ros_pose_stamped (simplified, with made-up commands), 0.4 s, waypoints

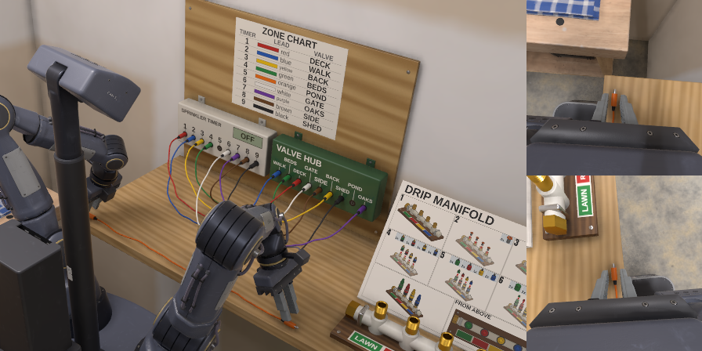R 273 -319 41, -1 -42 -91, -100 1 0, 21. L 277 319 40, 0 43 -90, 100 -1 0, 21. Base. Camera -671 -812 1026, 73 46 -52, 57 -82 7
right_pose: {position: {x: 0.2728, y: -0.3187, z: 0.0414}, orientation: {x: 0.687, y: -0.694, z: 0.150, w: 0.154}}
right_gripper: {position: 0.0206}
left_pose: {position: {x: 0.2772, y: 0.3188, z: 0.0397}, orientation: {x: -0.693, y: -0.687, z: -0.156, w: 0.154}}
left_gripper: {position: 0.0206}
base: {forward: 0.0000, left: 0.0000, turn_left: 0.000}

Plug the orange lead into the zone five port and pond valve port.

right_pose: {position: {x: 0.2738, y: -0.3188, z: 0.0159}, orientation: {x: 0.689, y: -0.692, z: 0.154, w: 0.152}}
left_pose: {position: {x: 0.2786, y: 0.3159, z: 0.0154}, orientation: {x: -0.694, y: -0.688, z: -0.152, w: 0.149}}
base: {forward: 0.0001, left: 0.0000, turn_left: 0.000}
